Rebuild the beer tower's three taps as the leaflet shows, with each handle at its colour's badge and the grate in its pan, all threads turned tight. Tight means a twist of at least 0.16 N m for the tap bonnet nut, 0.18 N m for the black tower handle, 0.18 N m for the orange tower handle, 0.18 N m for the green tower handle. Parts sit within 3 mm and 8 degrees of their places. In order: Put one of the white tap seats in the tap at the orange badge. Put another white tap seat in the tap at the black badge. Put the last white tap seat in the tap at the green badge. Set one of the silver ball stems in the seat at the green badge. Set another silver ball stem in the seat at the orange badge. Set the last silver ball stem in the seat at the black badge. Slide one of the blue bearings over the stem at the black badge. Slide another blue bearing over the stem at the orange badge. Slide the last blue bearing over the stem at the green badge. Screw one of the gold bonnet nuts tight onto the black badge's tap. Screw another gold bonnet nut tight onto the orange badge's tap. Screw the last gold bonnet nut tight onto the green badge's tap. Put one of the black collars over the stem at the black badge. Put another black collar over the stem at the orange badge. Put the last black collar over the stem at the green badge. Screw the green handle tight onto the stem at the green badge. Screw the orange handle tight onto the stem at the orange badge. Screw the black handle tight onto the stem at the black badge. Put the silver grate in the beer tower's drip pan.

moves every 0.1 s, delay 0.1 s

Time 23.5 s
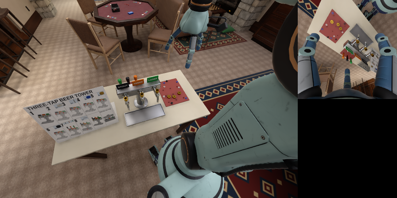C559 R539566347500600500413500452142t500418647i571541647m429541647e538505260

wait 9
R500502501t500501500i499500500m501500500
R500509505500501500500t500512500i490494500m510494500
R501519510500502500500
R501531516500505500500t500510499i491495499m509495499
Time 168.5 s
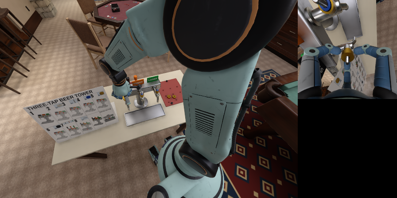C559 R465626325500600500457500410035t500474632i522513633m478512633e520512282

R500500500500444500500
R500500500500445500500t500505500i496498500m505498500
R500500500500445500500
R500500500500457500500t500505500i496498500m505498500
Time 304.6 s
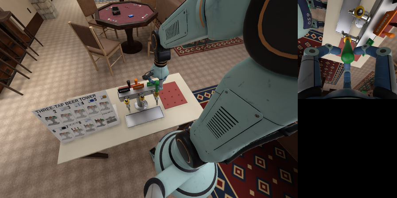C559 R513612341500600500475500597035t500474632i522512633m478512633e537505271

R500500500500445500500
R500500500500444500500t500505500i496498500m505498500
R500500500501443500500
R500500500501447500500i496498500m505498500
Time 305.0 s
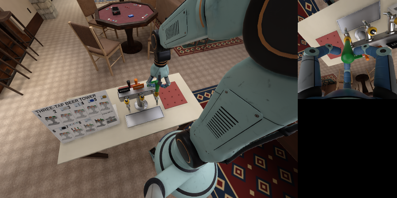C559 R513612341500600499411500546033t500476632i521512633m479512633e537505271

R500500500500468500500t500503501i500500499m500500499
Rt500500499i498498499m503499498
Rt500501498i495496497m506497496
R500500500500500500500t500503497i492495495m509496495
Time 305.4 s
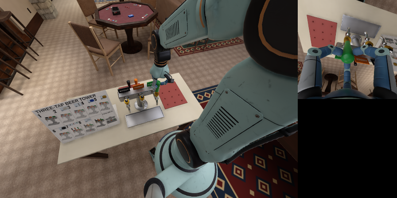C559 R513612341500600500400500498028t500479633i519512633m480511633e537505270

Ri493495496
Rt500503499i494497497m507497497
Rt500501499i496497498m505498498
hold
R500499500500512500500t500504498i492495495m510496495
R500500500500534500500t500509495i486492490m515493490
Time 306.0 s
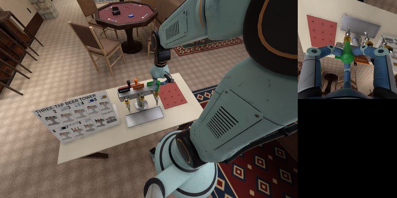C559 R513612341500600500400500498027t500479632i519511632m481510633e537505271

R501500500500550500500t500510494i484492489m516492489
R501499499500555500500t500510494m515491489
R500499499500556500500t500511493i481491487m517490487
R500499500500555500500t500513492i480490485m519489485
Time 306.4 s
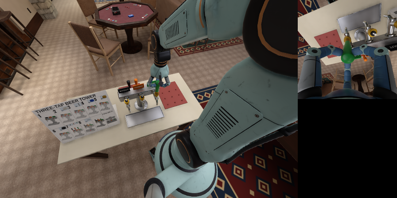C559 R513612341500600500419500559025t500480631i519510632m483510632e537505270

R500499500500555500500i479490484m520488484
R500499500500556500500
R500499500500556500500
R500499500500556500500
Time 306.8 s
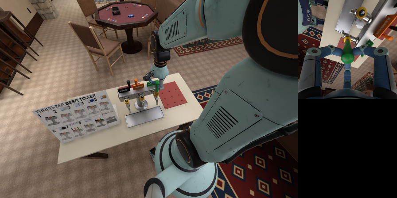C559 R513612341500600500488500599025t500480631i519510632m483510632e537505271

R500499500500555501500
R500499500501556500500
R500499500500549500500
R500499501500538500500
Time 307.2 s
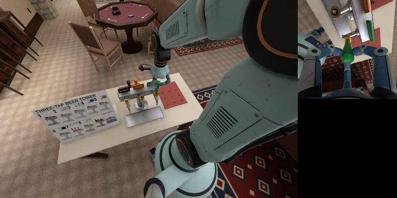C559 R513613341500600500566500576025t500480631i519509632m483510632e537505271

R500499501500528500500t500512492i480491486m517489486
R500499501501525500500t500510494i483493489m514490489
R501499501500525500500t500511493i481492488m516489488
R501499501500525500500t500513492i479492486m518488486
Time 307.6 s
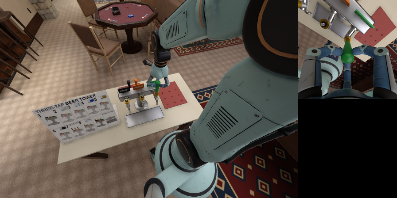C559 R513613341500600500593500536025t500480631i519509632m483510632e537505271

R500499501500521500500t500514491i478491484m519488485
R500499501500515500500i478492484
R501499501500510500500m518487485
R501499501500509500500
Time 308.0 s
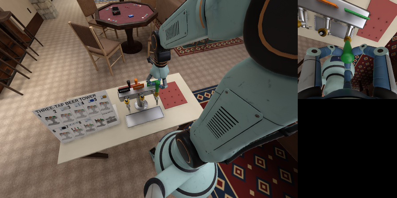C559 R513613341499600500600501507025t500480632i519509632m483510632e537505271

R500500500500500500500
hold
hold
hold
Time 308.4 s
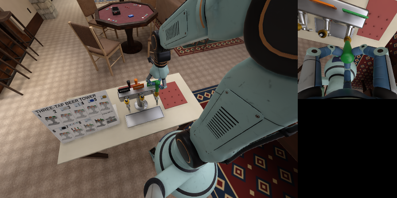C559 R512613341499600500600501504025t500479631i519509632m483510632e537505270

hold
Ri479491485
Rt500507496i489496494m509493494
R500499500t500499500i499500500m501500500
Rt500497500i502501500m498501500
Rt500496500i503502500m496502500
Rt500491501i507505500m492505500
Rt500493501i506505500m492504500
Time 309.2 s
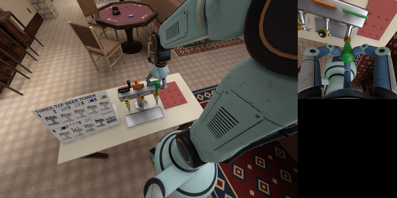C559 R513612341499600500600501504032t500476632i521510632m480511632e537505270

Ri504504500m495503500
R500498500t500498500i502502500m497501500
R500490500
R500480501
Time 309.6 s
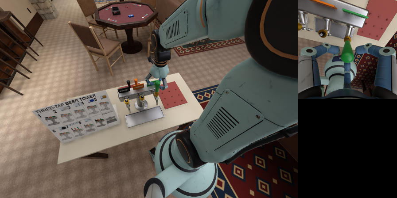C559 R513612340500600500600500504045t500469633i527515632m473515633e537505270

R498472503500498499500
R495472507500494499500
R489482516500486500500
R483496526499478500500
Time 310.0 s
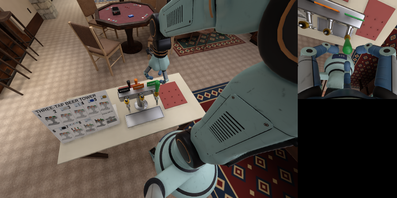C559 R511600343500600501599500510046t500469632i527515632m473515633e538505267

R477510534499470500500
R474520538500463500500
R474526537501458500500
R476528535501456501500
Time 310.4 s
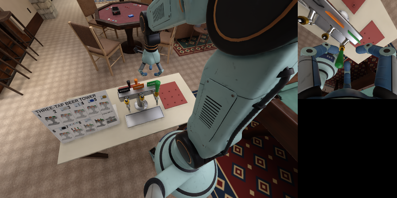C559 R501605357501600499583500555046t500469632i527515632m473515633e532508282

R477529534501455501500
R478530533501455501500
R478530532501455500500
R478530531501455500500
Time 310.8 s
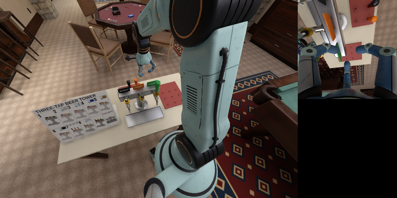C559 R491618372500600499530500595046t500469632i527515632m473515633e524515299

R479531530500455501500
R480532530500455501500
R480533530501456501500
R479534530501456501500
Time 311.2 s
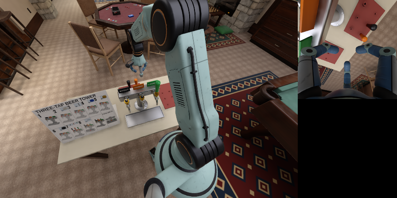C559 R482631385501600499464501593046t500469633i527515632m473515633e516527315

R478536530501456501500
R479536530501457500500
R481537529501461500500
R483535526501467501500
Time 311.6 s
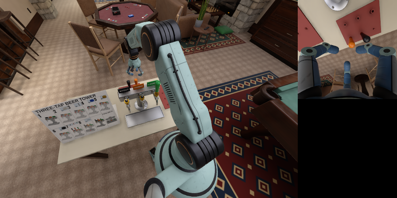C559 R473647398501600499415501553046t500469633i527515632m473515633e508544327

R488528517501478501500
R494520508501487501500
R498511502501494501500
R500505501501498500500
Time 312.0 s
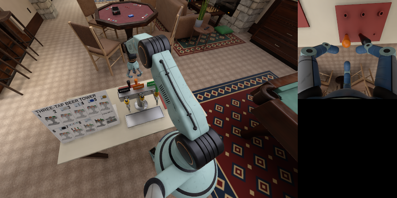C559 R469658405500600499403500525046t500469633i527515632m473515633e504558335

R500501501
hold
hold
R501509499
R503519499
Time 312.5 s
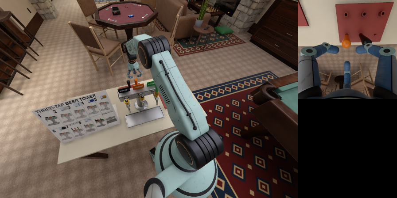C559 R469658405500600500403500525046t500469633i527515632m473515633e504559335

R503525499
R502526500500499501500
R501524500
R501520499
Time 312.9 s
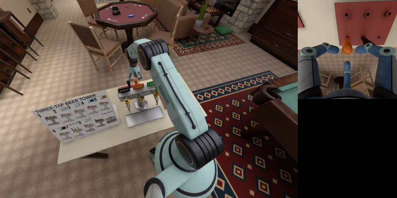C559 R470668405500600500403500524046t500469633i527515632m473515633e504563337

R501513500
R500508500
R500504500
hold
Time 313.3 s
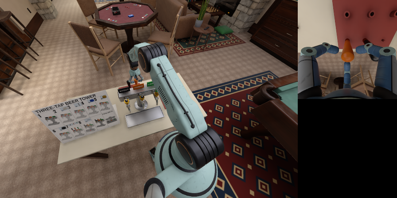C559 R470674405499600500403499524046t500469633i527515632m473515633e503567338

hold
Rt500504500i496498500m505498500
hold
Rt500503500i496498500
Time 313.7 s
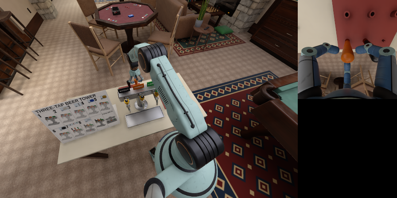C559 R470675405499600500403499524042t500471633i525514633m475514633e503567338

Rt500505500i496498500m504498500
Rt500505500i496498500m504497500
Ri496498500m504497500
Rt500503500i496498500m504497500
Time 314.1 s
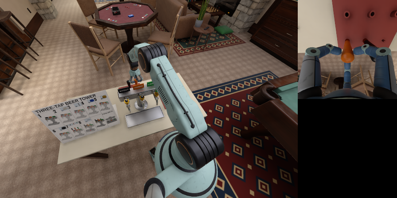C559 R470675405499600500403499524031t500477632i521512632m480511633e503567338

Rt500503500i496498500m505498500
Rt500501500i501500500m501500500
R500500500t500501498i496498497m504498497
Rt500504496i491495494m508495494
Rt500507495i488493492m511494492
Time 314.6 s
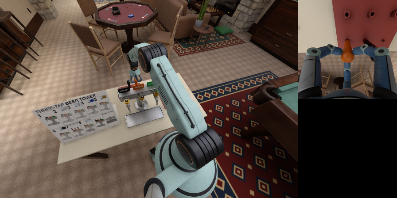C559 R470675405499600500403499524028t500478633i520511633m482510633e503567338

Rt500506497i489494494
Rm510495494
hold
hold
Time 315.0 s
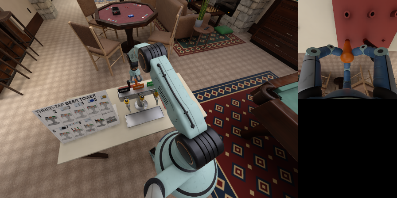C559 R470675405499600500403499524025t500478631i518510632m483509632e503567338

R500492500
R500484500
R500475500500499500500
R500467499500496500500
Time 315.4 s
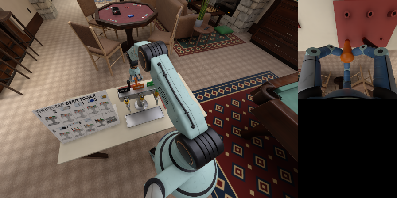C559 R470670404499600500403499524025t500478632i518510632m483509632e503565337

R501456498500488500500
R501449495500480500500
R502445492500475499500
R503446488500473499500
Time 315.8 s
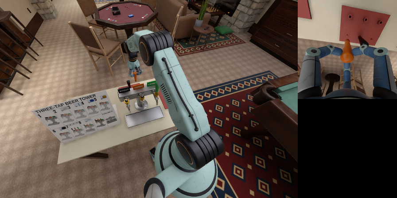C559 R470650403499600501400499502025t500478632i518510632m483509632e506554333

R504448483499471500500
R505449479499469500500
R507452475500468499500
R508454470500466499500
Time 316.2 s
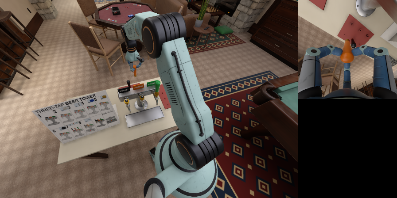C559 R473628395499600500409500458025t500478632i518510632m483509632e509539323

R509459465499466500500
R510464461499465500500
R512468457499464500500
R513473453499464499500
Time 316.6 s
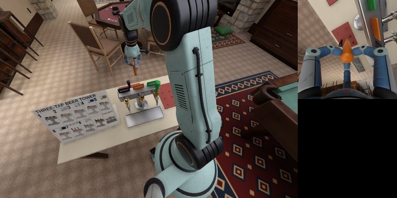C559 R477611380499600501442500419025t500478632i518510632m483509632e516523309

R513479450499465499500
R513484449499466500500
R514489447499466500500
R514494446500467499500
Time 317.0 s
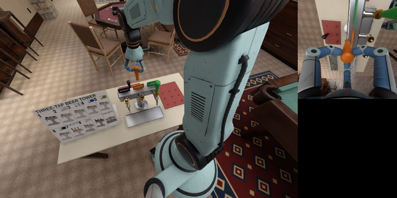C559 R482602358499600500491500400025t500478632i518510632m483509632e524512290

R514501448500469499500
R512506453499473500500
R509510467498481500500
R505511482499489500500
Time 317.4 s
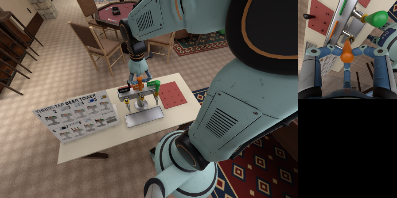C559 R488603337500600501533501406025t500478632i518510632m483509632e533506274

R502508493499495500500
R500503497499498500500
hold
R500501499
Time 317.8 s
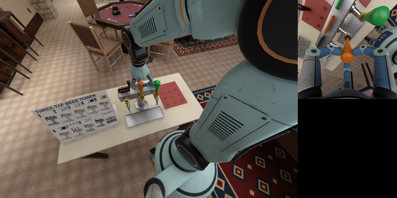C559 R489606333500600499540500408025t500478632i518510632m483509632e535505271

hold
hold
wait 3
R500501501
R500503501
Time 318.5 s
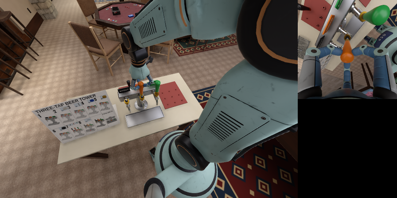C559 R489606333500600499540499408025t500478632i518510632m483509632e535505271

R500504501
R500505500
R500505500i490494494m509496495
R500505500
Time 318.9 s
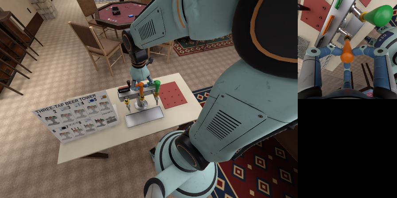C559 R489608334500600499540499408025t500478632i518510632m483509632e534505272

R500505500
R500505500
R500505500
R500505500
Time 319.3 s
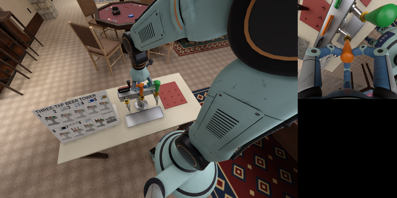C559 R489611334500600499540499408025t500478632i518510632m483509632e534506273

R500504500
R500500500i491493494m510494494
R500499501m510494495
R500500501
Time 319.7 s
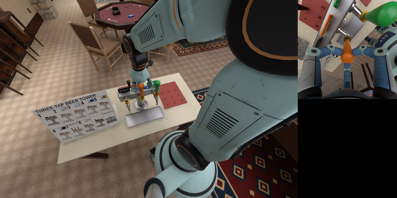C559 R489611333500600499540499408025t500479631i518510632m482509632e533506273

hold
hold
hold
R500500502500523500500
R500500502500546499500i492494495m509496495
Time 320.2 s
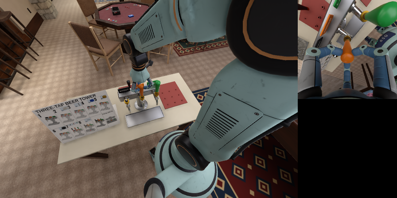C559 R489611333500600499536499407025t500479631i518510632m482509632e534506273

R500500501500555499500t500504498i492495495
R500500501500556500500i493495495m508496496
R501500501500557500500t500503498m507495496
R501500501500556500500i492496496
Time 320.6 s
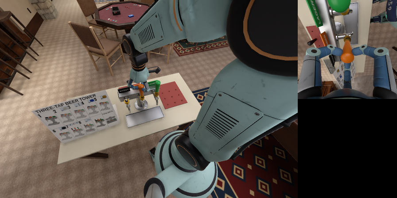C559 R489611333500600500458500409025t500479631i518510632m483510632e534506273

R501500501500556500500i493496496
R501500501500556500500m506496497
R501500501500555500500
R501500501499556500500t500503499i493497496
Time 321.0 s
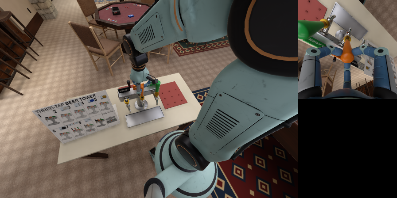C559 R489611334500600500405500470026t500479631i518510632m483510632e534506273

R501500501499557500500
R501500500500557500500
R501500500500556500500
R501500500500557500500
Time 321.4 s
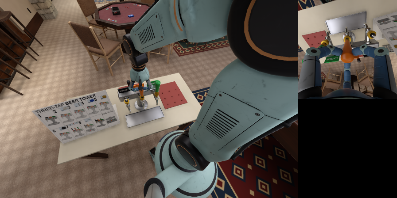C559 R489611334500600500414500551026t500478632i519510632m483510632e534506273

R500500500499556500500
R500500500500556500500
R500500500500556500500
R500500500500555500500
